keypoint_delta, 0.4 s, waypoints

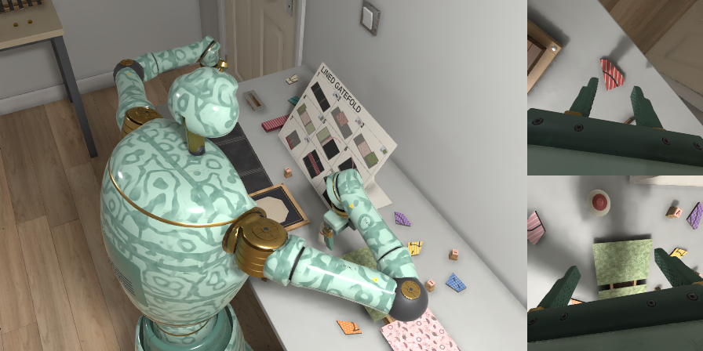R 229 1138 878, 16 98 13, 78 -20 59, 110. L -166 1219 1582, 5 98 21, 54 -20 82, 49. Base. Camera 1270, 1 73 69, 100 -1 0

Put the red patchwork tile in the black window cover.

R500500500500501500500500500 L509513528464518464506492443 B500500501
